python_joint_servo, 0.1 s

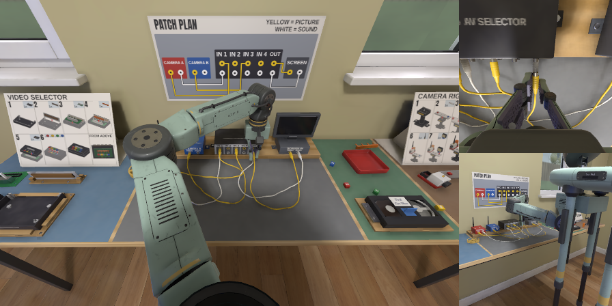R joints -34 100 88 87 -99 -91 -54, 789 -99 71, 3 0 -100, 1 -100 0, 11. Torso joints 574. Base. Head 0 41. Camera 240 0 552, 76 0 -66, 0 -100 0
arm.servo_j([-0.593, 1.744, 1.537, 1.516, -1.723, -1.597, -0.935])
arm.gripper.move(0.011)
torso.move(0.574)
base.move(0.000, 0.000, 0.000)
head.move(0.000, 0.714)

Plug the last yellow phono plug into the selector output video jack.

arm.servo_j([-0.579, 1.741, 1.539, 1.486, -1.719, -1.600, -0.919])
arm.gripper.move(0.000)
